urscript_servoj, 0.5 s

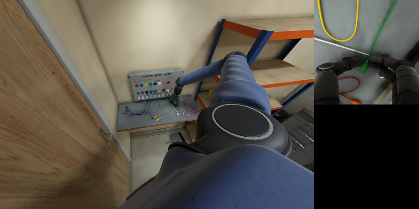R joints 76 77 -119 82 -38 -3 103, 600 -809 4, 17 -7 -98, 98 -10 17, 14, tips 0 -20 157, 15 16 160, -15 16 160. Torso joints 917. Base. Head -44 46. Camera 111 -66 913, 49 -48 -73, -70 -72 0
servoj([1.3314, 1.3400, -2.0769, 1.4309, -0.6694, -0.0518, 1.7925])
rq_move(231)
set_thumb([0.000, -0.020, 0.157])
set_index([0.015, 0.016, 0.160])
set_middle([-0.015, 0.016, 0.160])
set_torso([0.917])
set_base([0.000, 0.000, 0.0000])
set_head([-0.7722, 0.8085])

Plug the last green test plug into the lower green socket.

servoj([1.3235, 1.3409, -2.0782, 1.4323, -0.6472, -0.0574, 1.7929])
rq_move(255)
set_thumb([0.000, -0.015, 0.158])
set_index([0.015, 0.008, 0.160])
set_middle([-0.015, 0.007, 0.160])
set_base([0.000, 0.000, -0.0002])
